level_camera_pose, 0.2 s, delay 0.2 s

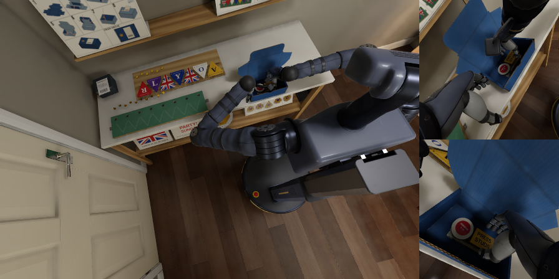R 268 991 687, 0 100 0, -26 0 96, 53, tips 14 12 124, 21 80 126, 4 80 126, -13 81 122, -28 77 109. L 123 914 567, -2 99 -10, -20 -10 -97, 80, tips 15 0 125, 21 -94 126, 4 -94 125, -13 -95 122, -27 -95 107. Base. Camera 1806, -10 94 32, 99 10 0
R567748422500600500474500596053t500500500i500500500m500500500r500500500l500500500 L531729392498599490480490403080t500500500i500500500m500500500r500500500l500500500 B500500500

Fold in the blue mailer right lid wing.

R581736421489599496469500595056t500498500i500502500m500502500r501501499l500507500 L531728392498599490480489403080t499499499i500499500l500499500
